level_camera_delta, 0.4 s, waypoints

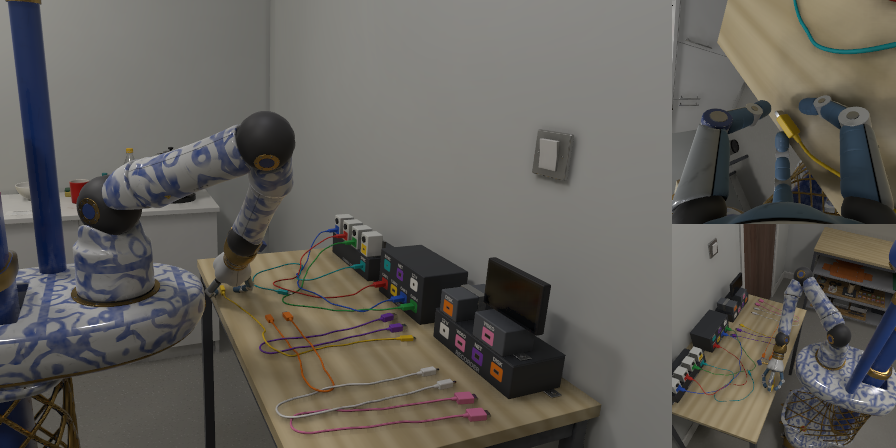R -258 527 1260, -31 70 65, 30 72 -63, 40, tips 0 -26 147, 26 13 145, -27 13 144. Base. Camera 547, 1 27 96, 100 -4 0

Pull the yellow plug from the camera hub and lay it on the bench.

R500498500500500500515t500500500i507509503m492510503 B500500500
